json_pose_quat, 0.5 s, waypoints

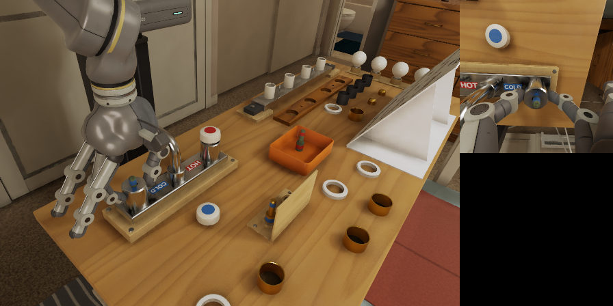R 561 -347 80, 0 0 -100, 3 -100 0, 40, tips 0 -33 176, 30 119 162, 0 30 178, -30 118 162. Base. Camera 956 -540 468, -53 61 -60, 73 68 4
{"arm": {"position": [0.561, -0.347, 0.080], "rotation": [0.000, 1.000, 0.017, 0.001], "gripper": 0.040, "thumb": [0.000, -0.033, 0.176], "index": [0.030, 0.119, 0.162], "middle": [0.000, 0.030, 0.178], "ring": [-0.030, 0.118, 0.162]}, "base": [0.000, 0.000, 0.000]}

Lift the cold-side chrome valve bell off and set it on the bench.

{"arm": {"position": [0.561, -0.347, 0.123], "gripper": 0.025, "thumb": [0.000, -0.021, 0.173], "index": [0.030, 0.103, 0.172], "middle": [0.000, 0.012, 0.172], "ring": [-0.030, 0.109, 0.169]}}
